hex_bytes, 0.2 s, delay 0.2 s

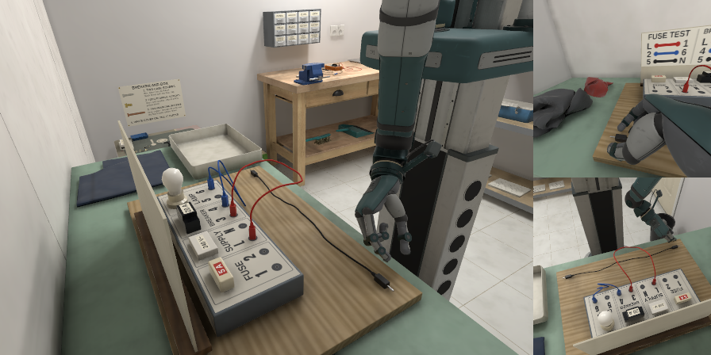R 206 383 432, 26 71 -66, -93 0 -37, 14, tips 15 26 124, 15 67 125, 6 43 75. Camera 461, -2 47 88, 100 5 0

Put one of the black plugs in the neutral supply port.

76C89488F7D880182ADAC800800800800800800800800800
